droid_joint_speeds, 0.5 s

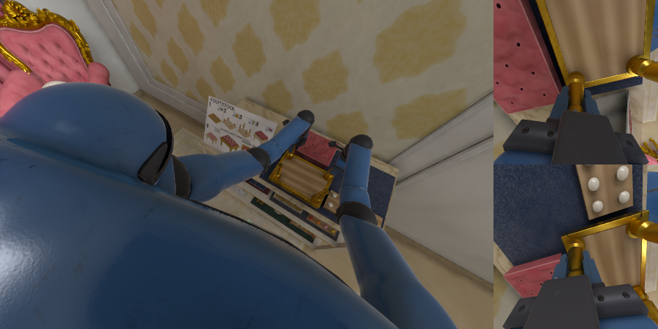R joints -10 41 50 0 -91 107, 655 -116 131, 0 0 -100, -99 11 0, 28. L joints -9 40 51 0 -91 -106, 654 120 131, 0 -1 -100, -90 43 0, 28. Torso joints 768. Base. Camera 85 36 881, 40 28 -87, 57 -82 0

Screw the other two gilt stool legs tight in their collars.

[0.00, 0.00, -0.01, 0.00, 0.01, 1.99, 0.59, 0.00, 0.00, -0.01, -0.01, 0.00, -1.99, 0.59, 0.000, 0.000, 0.000, 0.000]
